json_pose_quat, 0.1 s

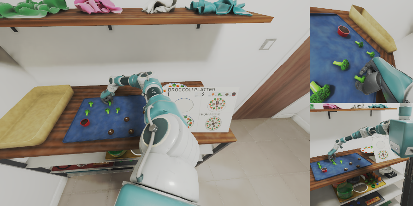R 562 -531 19, 0 -2 -100, 92 39 0, 12, tips 15 28 125, 15 66 126, 6 43 74, -10 40 66, -21 39 59. Base. Head -76 48. Camera 71 -82 641, 16 -65 -75, -97 -24 0
{"arm": {"position": [0.562, -0.531, 0.019], "rotation": [0.006, 0.551, 0.835, -0.006], "gripper": 0.012, "thumb": [0.015, 0.028, 0.125], "index": [0.015, 0.066, 0.126], "middle": [0.006, 0.043, 0.074], "ring": [-0.010, 0.040, 0.066], "little": [-0.021, 0.039, 0.059]}, "base": [0.000, 0.000, 0.000], "head": [-1.325, 0.837]}

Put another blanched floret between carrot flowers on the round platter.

{"arm": {"position": [0.561, -0.531, 0.016], "rotation": [0.005, 0.550, 0.835, -0.009], "gripper": 0.005, "thumb": [0.015, 0.034, 0.125], "index": [0.015, 0.061, 0.126], "little": [-0.021, 0.040, 0.059]}}
